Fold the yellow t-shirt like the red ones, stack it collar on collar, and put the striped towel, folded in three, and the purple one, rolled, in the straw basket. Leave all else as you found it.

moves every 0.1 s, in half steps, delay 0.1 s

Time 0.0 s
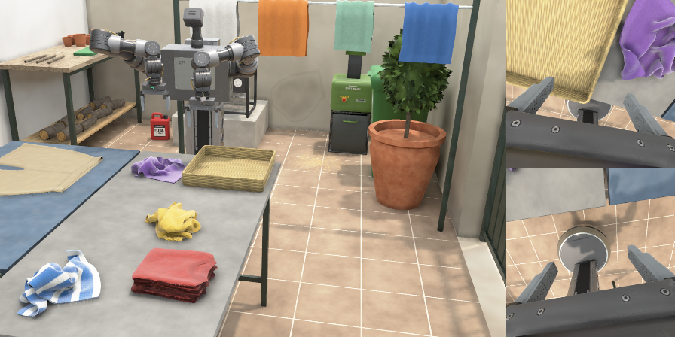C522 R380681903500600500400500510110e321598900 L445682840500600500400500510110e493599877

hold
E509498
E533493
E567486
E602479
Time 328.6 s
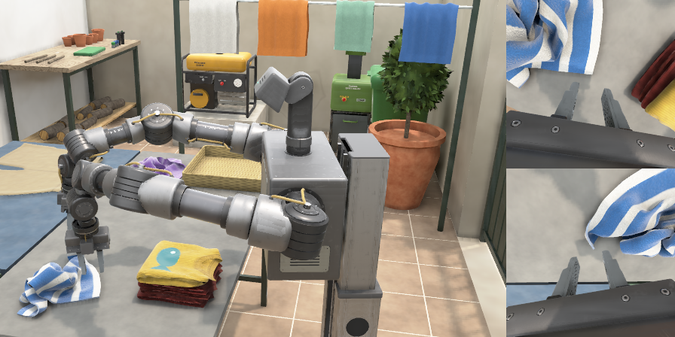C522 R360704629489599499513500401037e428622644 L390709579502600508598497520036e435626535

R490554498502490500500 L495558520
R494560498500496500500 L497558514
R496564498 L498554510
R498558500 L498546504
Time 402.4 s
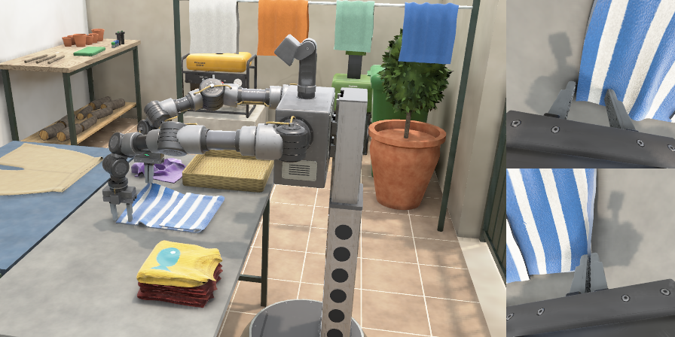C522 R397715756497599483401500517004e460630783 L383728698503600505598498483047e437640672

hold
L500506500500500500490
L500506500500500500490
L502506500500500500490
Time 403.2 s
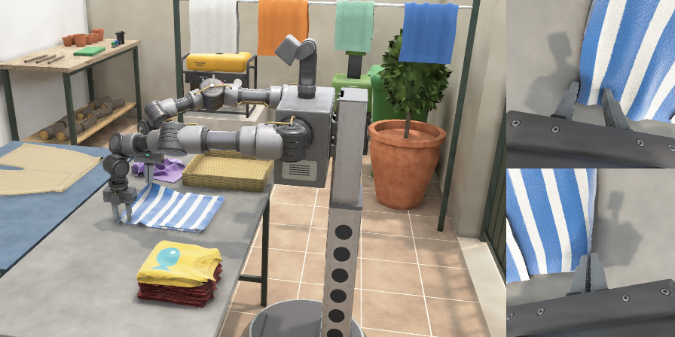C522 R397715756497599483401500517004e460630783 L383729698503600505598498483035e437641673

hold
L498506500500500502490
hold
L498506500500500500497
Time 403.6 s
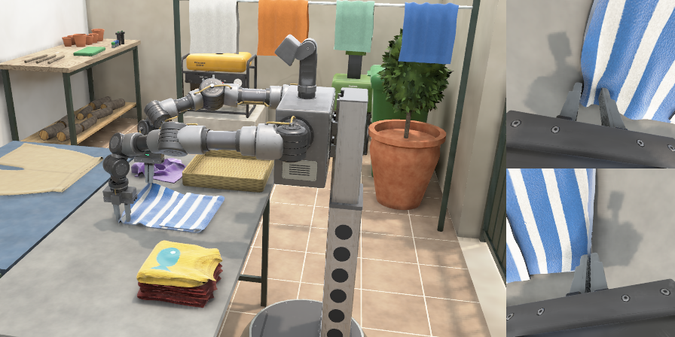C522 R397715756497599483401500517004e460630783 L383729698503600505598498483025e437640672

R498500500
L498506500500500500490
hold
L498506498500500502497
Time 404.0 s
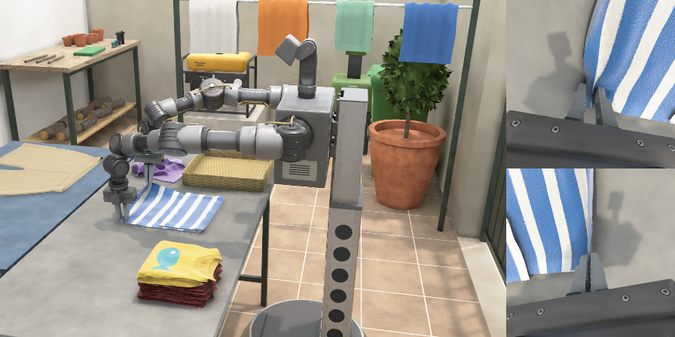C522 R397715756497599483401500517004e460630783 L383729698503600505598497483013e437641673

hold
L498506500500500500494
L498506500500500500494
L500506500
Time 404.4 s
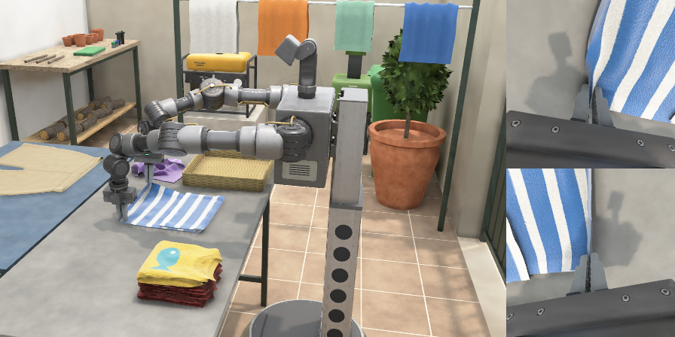C522 R397715756497599483401500517004e460630783 L383729698503600505598498483006e437641673

R500500500
hold
L500506500500500500490
hold
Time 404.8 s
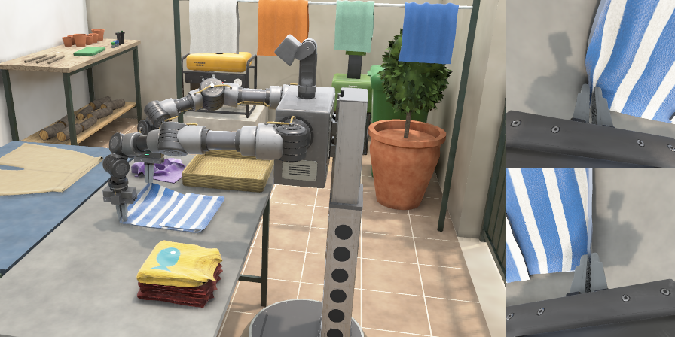C522 R397715756497599483401500517004e460630783 L383729698503600505598498483005e437641672

hold
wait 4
L500498498
R500498500 L502490498502500500500
R502494500 L503474495504500499500
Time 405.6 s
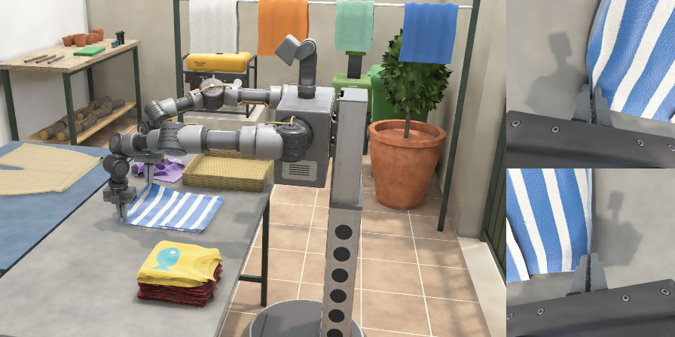C522 R397715756497599483401500517004e460630783 L383728698503600505598498483005e437640671

R506490499 L507458493506500499500
R510486498 L510444490507500497500
R514482497 L516444489507500497500
R516480497 L519446490507500497500
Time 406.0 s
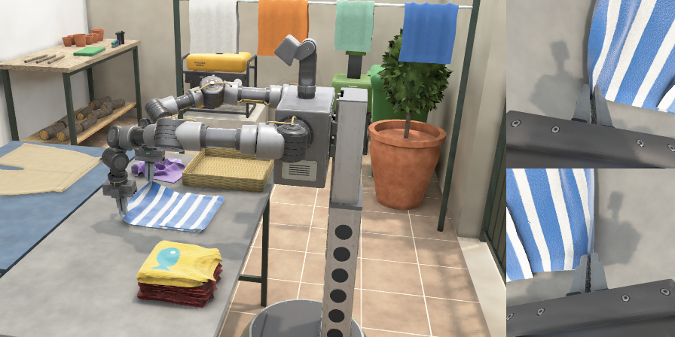C522 R399713755497599483401500517004e460627786 L385718696504599510598497482005e435632662

R518476497 L525448491508500499500
R528468495 L531450490508500499500
R537460493 L539450489506500501500
R548454493 L547454489506500501500
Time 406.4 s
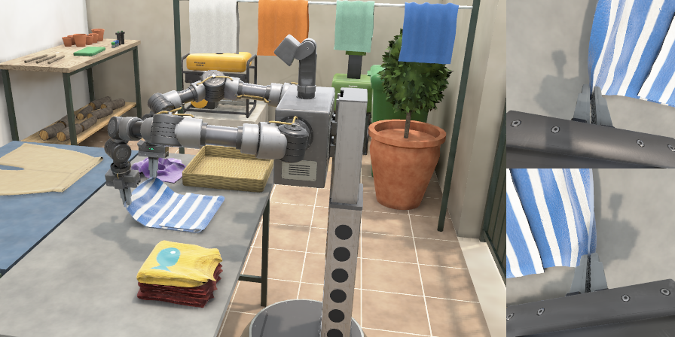C522 R404706754497599483401500517004e461621793 L391708694505599515598498482005e436625648

R554458494 L549458489507500503500e514466424
R555464492 L553468488506500501500e517466430
R555472492500500500500 L553474488506500501500e518476433
R555478492501500504500 L555482488507498503500e518490435
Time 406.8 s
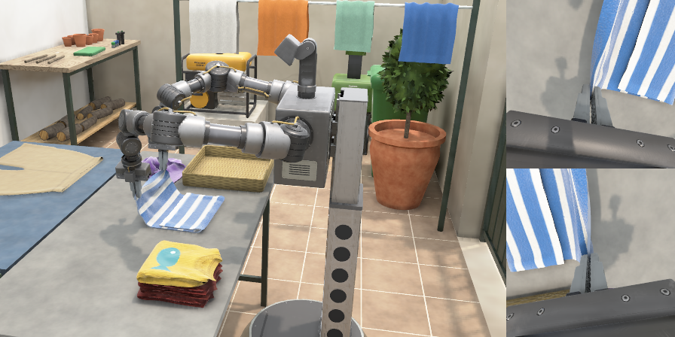C522 R415699753496599483402499517004e464614803 L401700692503598519598501482005e439619633

R557484491501500506500 L557486487507498505500e520496433
R559488491501502506500 L559490487507498507500
R561488490501502508500e514482532 L559490489507498507500
R563492490501502508500e513484526 L559494489505498507500
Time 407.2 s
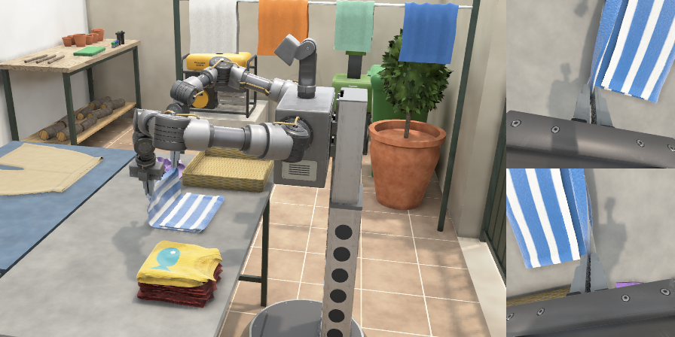C522 R427696751491598484402494518004e467611811 L413698690498597524599506484005e443619620

R563496490501500508500e510490520 L557496489505498507500
R559502491502502510500e507494515 L555502488506498509500
R557508491503502514500e505492507 L553508490507496513500
R555518492503502516500e500500498 L553516490507494515500
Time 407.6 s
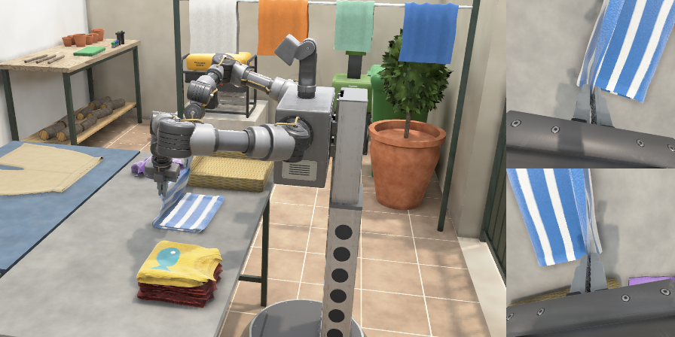C522 R440696748483597485403486520004e469609814 L425698688490595528598514486005e448620610

R555526492503502518500 L551524490507494515500
R555534492503504518500 L549532491507496515500
R551538492505504517500 L547538489505496515500
R549540493505504515500 L545540489505494515500
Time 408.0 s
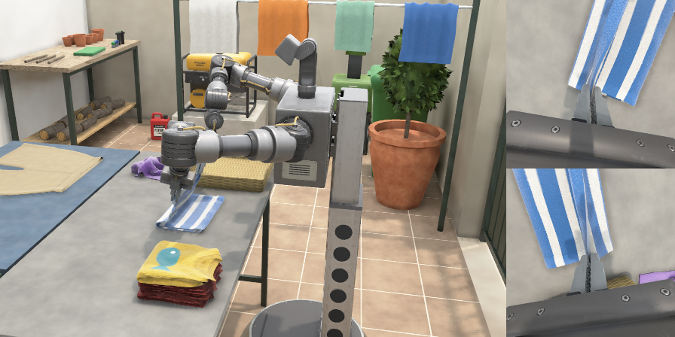C522 R451702746470595488406473521003e467612810 L435703686479592532596525491005e450625604

R548538493503502516500 L541540490505494515500
R546540493503502514500e483510430 L539542493505496513500
R540540495504502511500e486496415 L537540493502496512500
R530534496504502509500e489496423 L527534493501498508500
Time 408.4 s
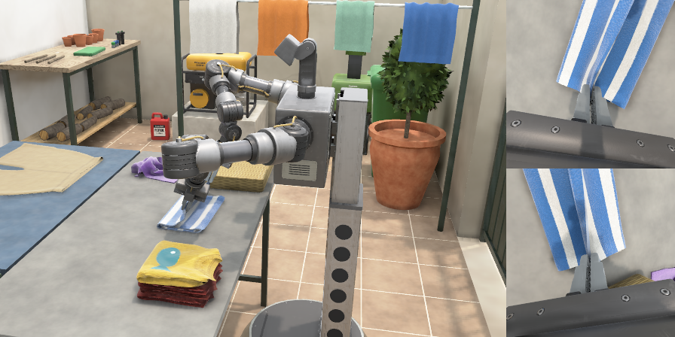C522 R460710745460591490410463522003e463614796 L444711684469589535594535495005e451633603

R522526498501502506500 L519526494501498506500e499518504
R518522499501502504500 L514522497501498506500e495506507
R515520501501502504500 L515522503e484468525
R516524501503502506500 L516526501499500504500e476428547
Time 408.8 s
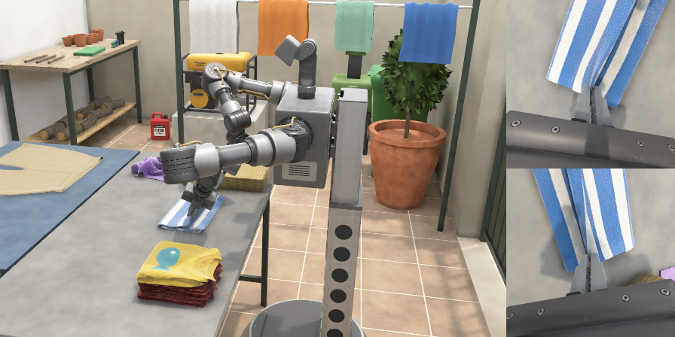C522 R464715744457590491411460523003e462616787 L448716684466587535592538496005e449634605

R520530498503502507500e497510419 L518530497500498508500e474412566
R520534498503502507500e503508408 L515532491501496508500e475442562
R516526497501500506500e505508428 L508524490501496506500e486482535
R510516498e502510459 L503516493e498510509
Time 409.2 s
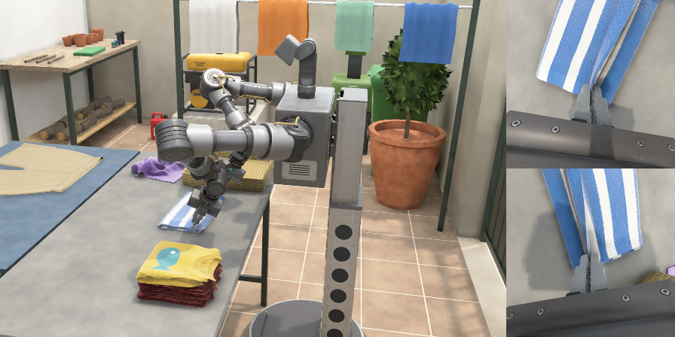C522 R468721743452588492414455523003e462619771 L451722683461585535591542498005e444622616

Re503508481 L500508498498500502500
hold
R500500502
L500502498
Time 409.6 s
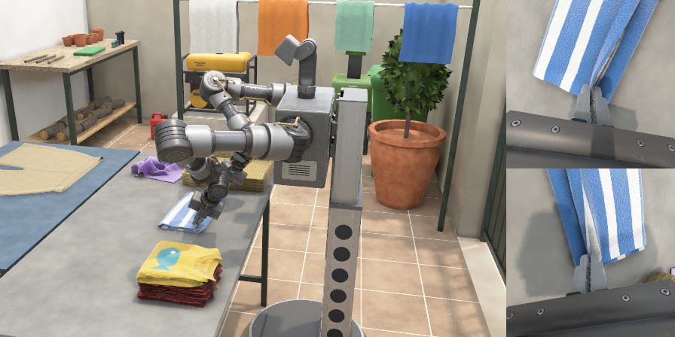C522 R468722743452587492414455523003e462619770 L451723683461585535590543498005e444623617

hold
hold
hold
hold
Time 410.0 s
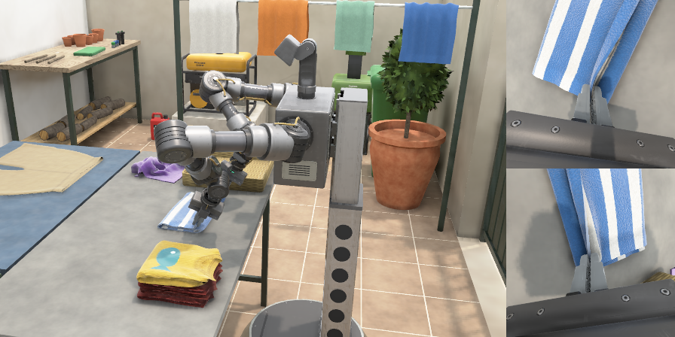C522 R468722743452588492414455523003e462619770 L451723683461585535590543498005e444623616

hold
hold
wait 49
R500498502500502502519 L498500498500500502517
hold
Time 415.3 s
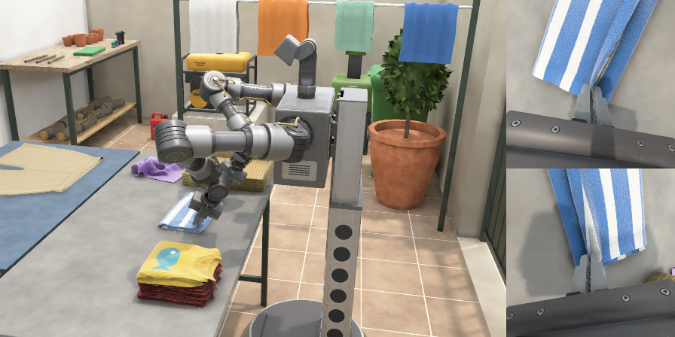C522 R468722743452587492414455523003e462619769 L451723683461585535590543498005e444623616

hold
R500500502502500500500
L498500502
hold
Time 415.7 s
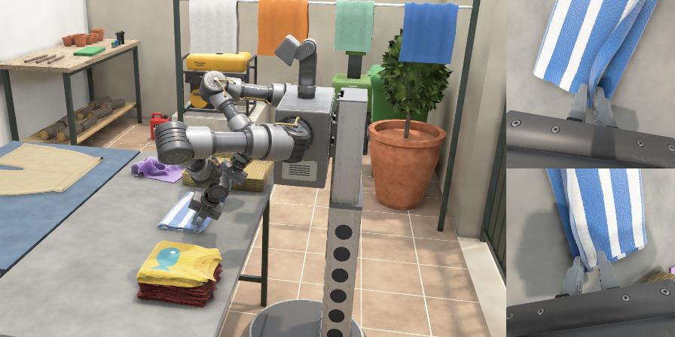C522 R468722744452587493414454523022e462619768 L451723683460585535590543498022e445624615

hold
hold
L500500500500500498500
R502498500499500496500 L502498500499500496500
R504498499499500492500 L502496500499502492500e502488500
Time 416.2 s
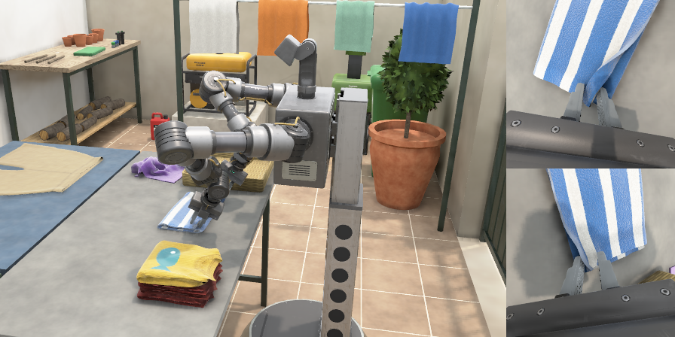C522 R468722743452587493414454523022e462619769 L451723683461585535590543498022e444623616

R508496500498498488500 L504494501498504488500e504480499
R512494498497498484500 L506492501495506483500e506472497
R512492498496498480500 L508490499494508479500e507472497
R510490498498496478503 L508488499494506477504e509474494
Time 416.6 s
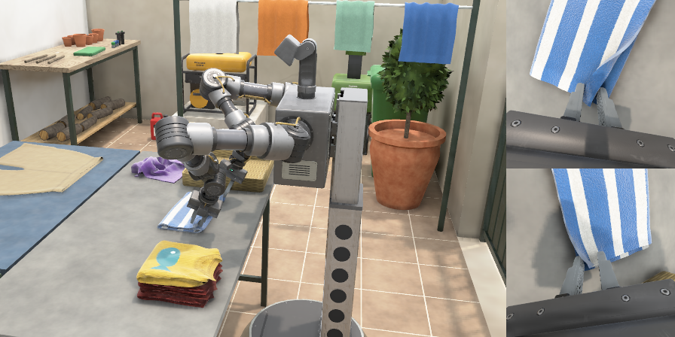C522 R470721743460591491410463523022e461618781 L452722683470589534594533494022e446618615

R506490497498496478500 L508486500492506477500e506478499
R503488495498496478513 L508486500488506478514e500482510
R501486494500496478500 L511488504484506481500e491480528
R499486492501496475511 L512488508483504483510e486480543
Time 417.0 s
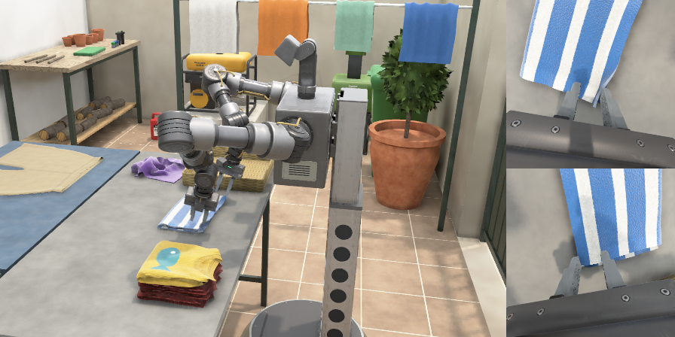C522 R471719742475596489405478521035e462616793 L454719682486595529598518488036e446614617

R498486488501498475500 L510486512481504483500e484482554
R497486486500498478507 L511484514481504485508e484486554
R497486484500498480500 L511486514483504487500e487490549
R496488489501498484500 L509490513488502488500e491492538
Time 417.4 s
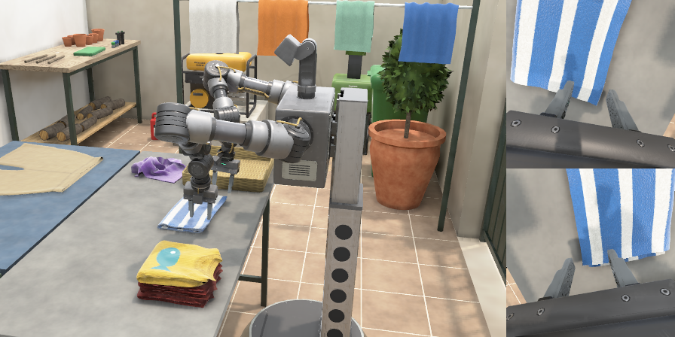C522 R471716740492599490402494519054e463614797 L456716685498599516599505484054e443611627

R499492492500498490500 L505494507490502492500e495494527
R499496494501500494500 L503496504e497494517
R500498498
R500498500500500500503 L500498502500500500503
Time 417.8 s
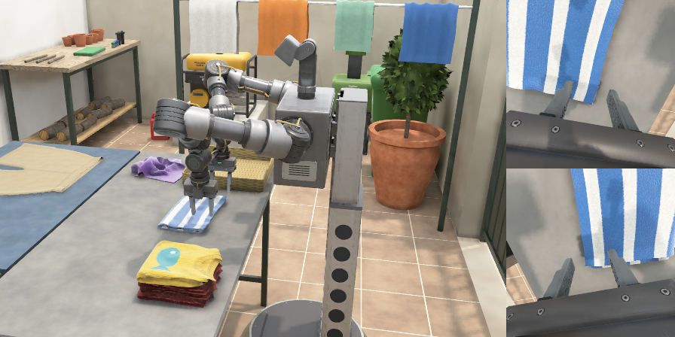C522 R470715738500600490402501518054e463614797 L457715686503599510598499482054e442610631

hold
hold
hold
hold
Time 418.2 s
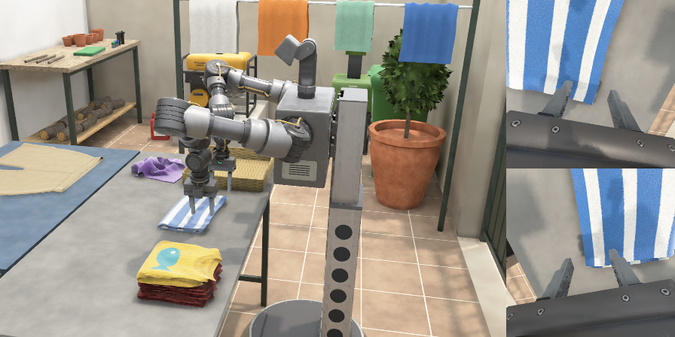C522 R470715738499599490402501518057e463614797 L457715687503599510598499482057e442610631

R498504498500500502500 L500502500500500502500
R496506499503500504500 L500506502499500504500
R493512497503500506500 L500512502497500507500
R491516496506500509500 L501518504498498511500
R489524494506500511500 L503522504498498513500e488528525
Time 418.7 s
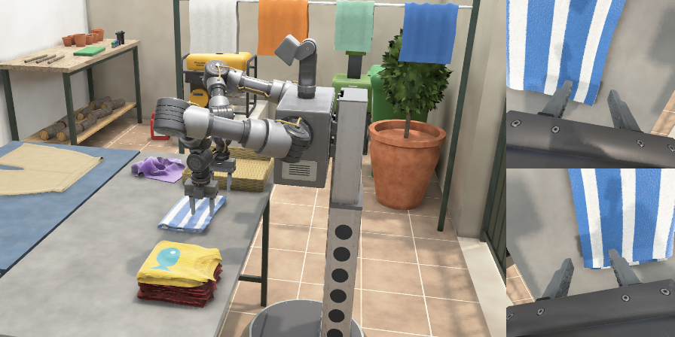C522 R469717738496600492402498518057e463615794 L457717687499600509598502483057e441611635

R491528494509500513500 L503526504497498515500e482542526
R495530497506500511500 L500530502498500513500
R498530498504500509500 L500532502498500511500
R498528502 L500528500
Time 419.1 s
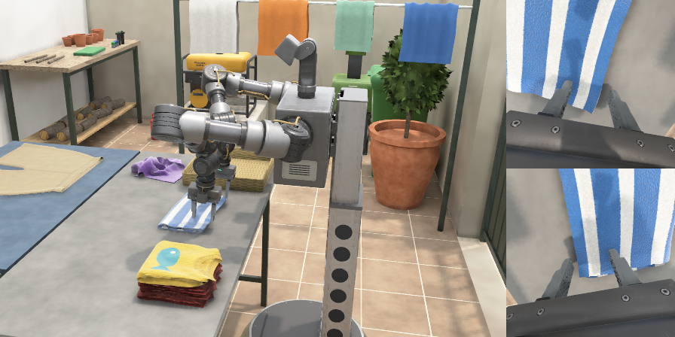C522 R467722737488599496402489518057e461619787 L457722687490599508598511483057e438619640

R500522502 L500522502
R500514500 L500516500
R500510498 L500508500
hold
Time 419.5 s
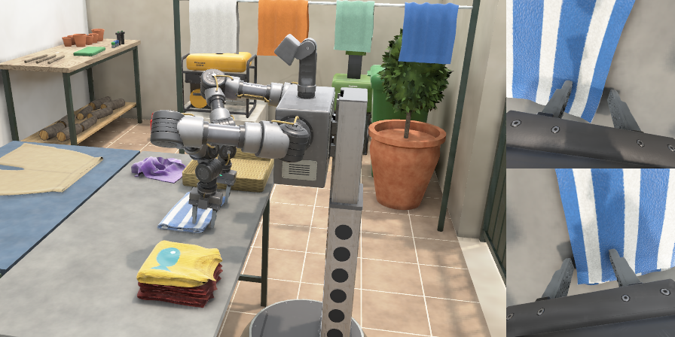C522 R467727737487599497402488518057e461622786 L457727688489599507598512484057e437623641

L500502500
hold
hold
hold
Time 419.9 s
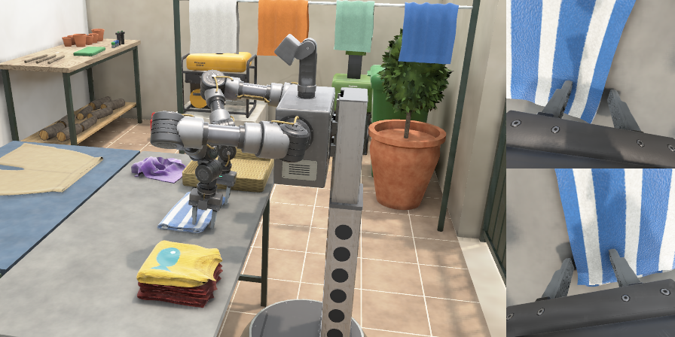C522 R467727737487599497402488518057e460622786 L457727688489599507598512484057e437623641

R500502500
R500504500 L500502500
R500506500 L500504500
L500506500
R500504500500500500497
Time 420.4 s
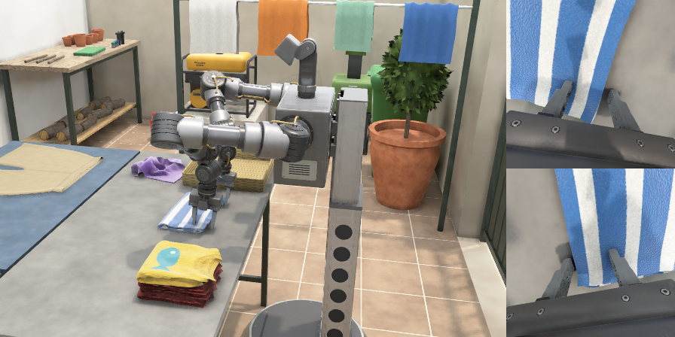C522 R467728737487599497402488518057e460623786 L457727688489599507598512484057e437623641

R500504500500500500509 L500504500
hold
R500504500500500500490 L500504500500500500487
R500504500502502502500 L500504500500500502500
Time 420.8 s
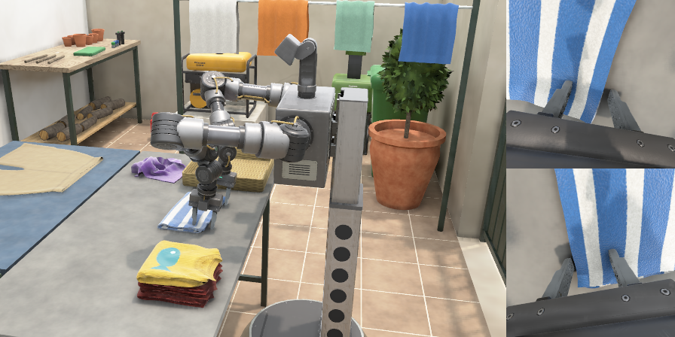C522 R467728737486599497402487518056e460623786 L457728688488599507598513484057e437624641

R502504500503502506490 L502502500501500506475
R504504499501500508490 L504502499501500508500
R506504499502500510490 L504504499502500510490
R504506501502500510490 L504506499502500512490
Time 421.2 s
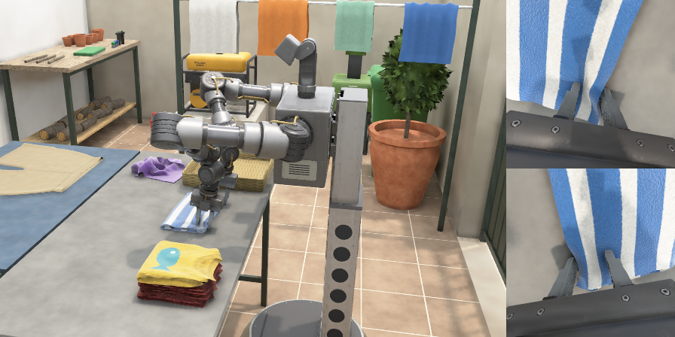C522 R468728737480598499404481518036e460623782 L457728688482598508597519484025e436624644

R504506499502500510490 L504506499502498510490
R502508500501500506490 L504506499501498506490
R502508500500500502490 L502508500500500502491
R502508500500500500490 L502508500500500500491
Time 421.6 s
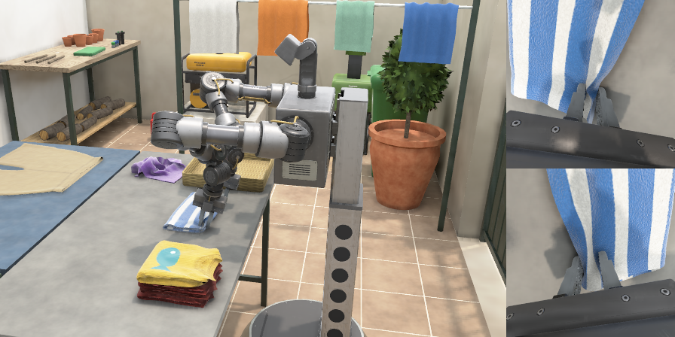C522 R468728737475597500405475518020e460623778 L458728688476597510596525485015e436625648

R502506502500500498490 L502506500500500498493
R502506502500500498490 L502506500499500496493
R502506502499500496491 L502506500500500498493
R502508502501500496492 L502506500500500498500
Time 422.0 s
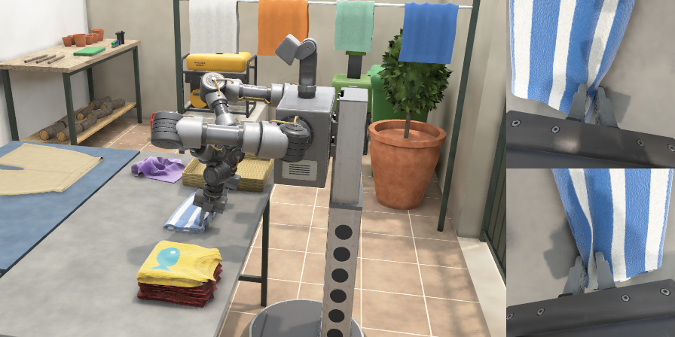C522 R468728737474597499405475518015e460623778 L458728688476597510596525485014e436625648

R502508502502500498492
R504508501502500498492
R502508502500500498492
hold
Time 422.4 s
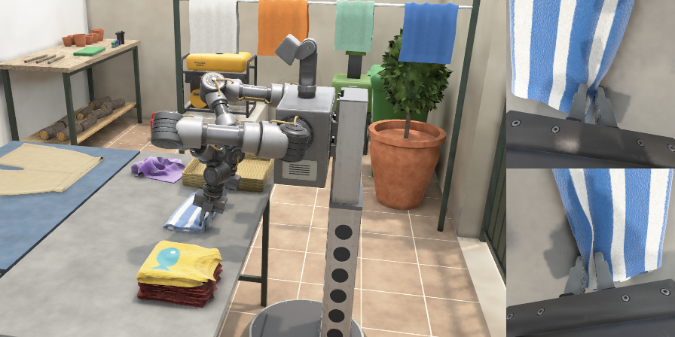C522 R468728737474597500405474518015e460623778 L458728688476597510596525485014e436625648

hold
hold
R498500502501500496500 L498500500
R494490503 L494490501
R485474505499500494500 L486474503501500496500
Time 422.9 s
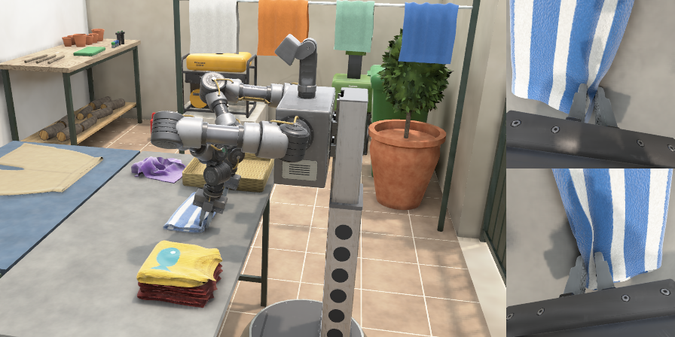C522 R467727737475597499405475518014e461622779 L458727688477597509596524484013e436624647

R477458506497500496500 L478456504503500495500
R469444508495498497500 L471444506503500495500
R467438506495498497500 L467436506501500496500
R467436506497502496500 L465436507501502496500
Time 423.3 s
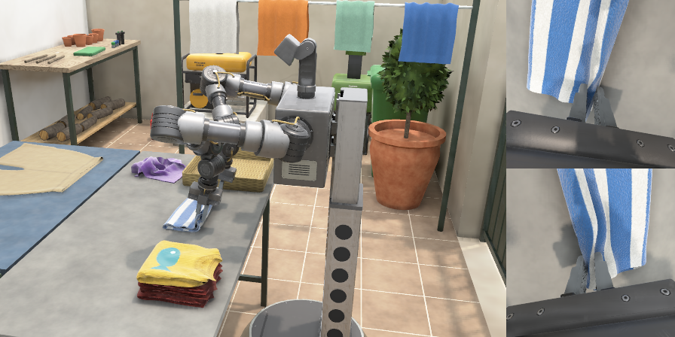C522 R462718738478597497404479518013e462614788 L453718689480597511596522485012e439614638

R467438508497504496500e518448533 L463438507501504496500
R470438512497506496500 L459440512501508496500
R472438515498510498500 L460438516502512498500e522454477
R475438521500512498500 L459438522502512498500e520456490
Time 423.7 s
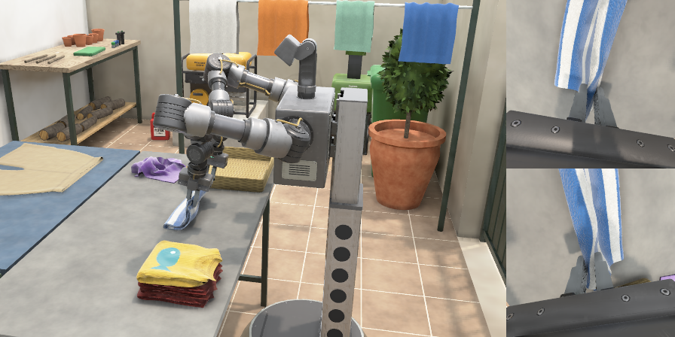C522 R456705740480598496404482522013e466603795 L445705691484598513596519481012e444604631

R477440527500512498500 L459440528500512498500
R477444529500512498500 L459444530500512498500
R477444529500512498500 L457446533500512498500
R477450527500512498500 L454450535500512498500
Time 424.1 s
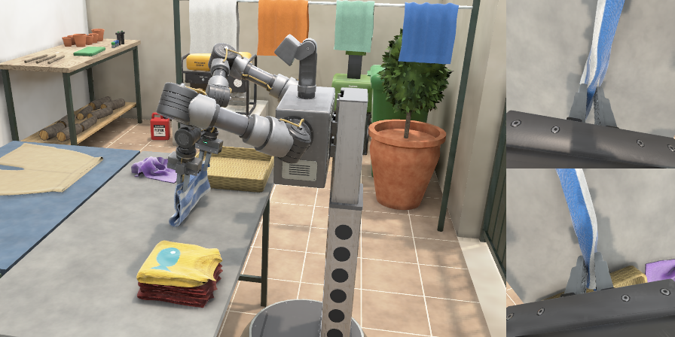C522 R451693745481598497406483530013e471595802 L436692696486598514595517473012e447597632

R476452525498514500500 L452452536502512500500
R476458523500516500500 L451456534502514500500
R475462519500518500500 L451462534502518502500e503482526
R474464515502522502500 L447466532502522502500e502484530
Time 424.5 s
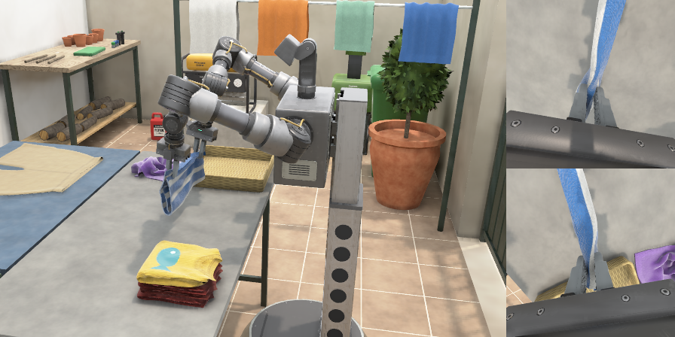C522 R446683750481598498410484539013e475590806 L426683704489598516592516464012e447593636

R474466513503526504500 L447468532503524504500
R474468513503526504500 L444468535503524504500
R474468513503526504500e510480486 L442468535503524504500
R474472513503526504500e509480484 L442472537503524504500
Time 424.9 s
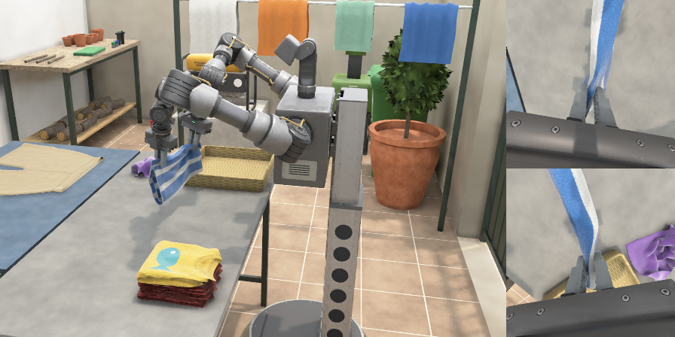C522 R440676753480598503418481554013e477586804 L415676711490598520584519449012e447591644

R474474511503526504500 L440474538503524504500
R474476511503526504500 L438476538503524504500
R475480509503526504500e506482477 L438480538501524504500
R477484506503524504500e509480474 L444484535501522504500
